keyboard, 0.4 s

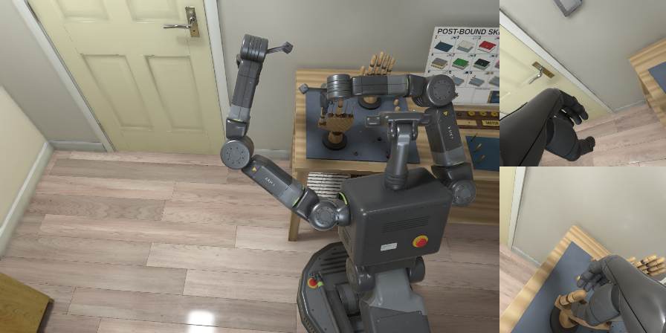R 231 938 888, 0 100 -1, 8 1 100, 25, tips 15 27 125, 21 67 126, 4 67 126, -13 76 122, -28 79 110. L -15 816 924, 0 100 0, 16 0 -99, 29, tips 15 -25 124, 21 -69 125, 4 -69 125, -12 -70 122, -28 -72 109. Base. Camera 1917, -3 83 56, 100 4 0

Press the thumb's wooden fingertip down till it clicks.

R> r14 q7 x1 middle 0 -1 0 ring 0 -6 0 little 0 -5 0
